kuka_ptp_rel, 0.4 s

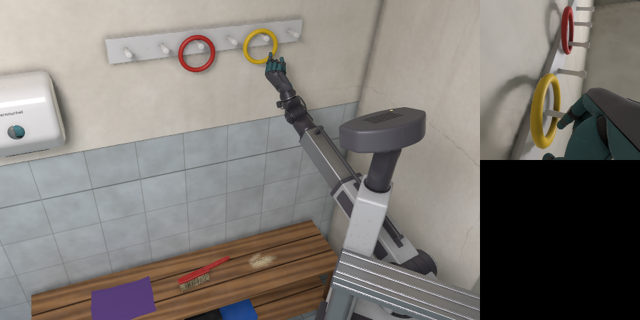R joints -55 110 214 -17 36 -65, 502 658 1072, 71 23 67, -64 61 47, 20, tips 15 20 122, 15 75 123, 7 37 87, -8 32 78, -18 32 70. Torso joints 604. Camera -967 182 1750, 73 30 -61, 41 -91 3

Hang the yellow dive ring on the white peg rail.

PTP_REL {A1 -1.16, A2 -1.40, A3 -80.0, A4 1.51, A5 1.04, A6 -2.38}
GRIP(42.5)
SET_thumb({thumb_x -0.1, thumb_y -10.9, thumb_z 0.1})
SET_index({index_x 0.0, index_y 10.3, index_z -0.9})
